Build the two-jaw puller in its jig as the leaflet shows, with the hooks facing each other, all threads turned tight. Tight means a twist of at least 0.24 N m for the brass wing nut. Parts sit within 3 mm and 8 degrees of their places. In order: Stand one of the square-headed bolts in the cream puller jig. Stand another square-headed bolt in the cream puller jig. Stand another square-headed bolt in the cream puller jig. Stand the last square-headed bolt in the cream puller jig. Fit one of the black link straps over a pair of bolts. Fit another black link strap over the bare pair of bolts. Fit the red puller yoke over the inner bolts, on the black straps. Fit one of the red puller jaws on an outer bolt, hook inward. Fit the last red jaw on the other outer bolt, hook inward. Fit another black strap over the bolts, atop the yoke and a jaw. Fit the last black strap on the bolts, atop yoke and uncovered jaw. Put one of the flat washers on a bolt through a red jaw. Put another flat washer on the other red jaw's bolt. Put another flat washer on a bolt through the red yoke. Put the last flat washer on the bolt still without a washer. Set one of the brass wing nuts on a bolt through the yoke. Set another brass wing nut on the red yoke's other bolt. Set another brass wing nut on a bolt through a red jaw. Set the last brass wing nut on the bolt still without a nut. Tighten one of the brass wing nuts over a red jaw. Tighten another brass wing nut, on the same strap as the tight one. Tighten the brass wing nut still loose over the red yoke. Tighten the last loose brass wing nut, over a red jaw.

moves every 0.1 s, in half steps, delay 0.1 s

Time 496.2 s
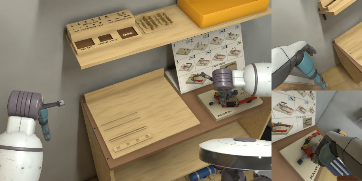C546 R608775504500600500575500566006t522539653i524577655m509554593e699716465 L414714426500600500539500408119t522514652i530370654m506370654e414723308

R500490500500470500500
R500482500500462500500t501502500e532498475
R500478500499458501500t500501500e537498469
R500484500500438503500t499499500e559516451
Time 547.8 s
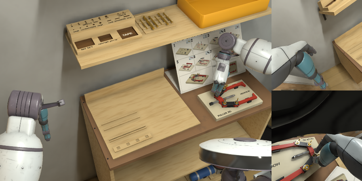C546 R602776519501600500441500419006t521539653i524577655m509554592e693727471 L413714426500600500539500408119t522514652i530370654m506370654e414723307

R504498499500600500500
R504496499501606501500
R501500499503602503500e583504431
R500500500503598503500
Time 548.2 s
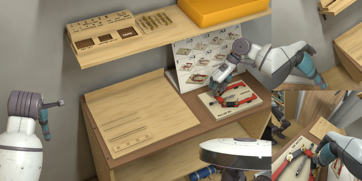C546 R602776519502600500404501473007t521539653i523577655m509554592e710727458 L414714426500600500539500408119t522514652i530370654m506370654e414723307

R500498500503590503500t501500501
R501498499503582503500
R501498499503578503500e536498460 Le500502500
R500500500501576501500
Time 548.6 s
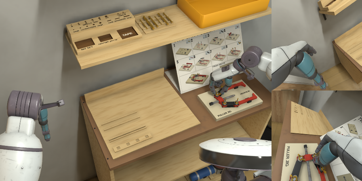C546 R602776519501600499406501535007t521538654i524577655m509554592e719727448 L414714426500600500539500408119t522514652i530370654m506370654e414723307

R499500499501574501500i500500499
R499500499503574500500t502501499
R500500500503576500500
R500498500503578500500
